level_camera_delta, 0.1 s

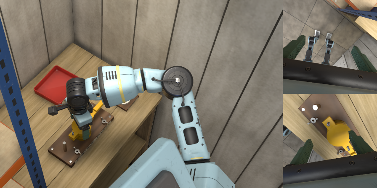R -111 1271 733, -1 100 0, -51 0 86, 86. L -127 1156 319, 0 100 0, 22 0 98, 110. Base. Camera 2231, 7 82 57, 100 -8 0

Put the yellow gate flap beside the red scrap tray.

R502510523500461500500 L500500500 B500500500
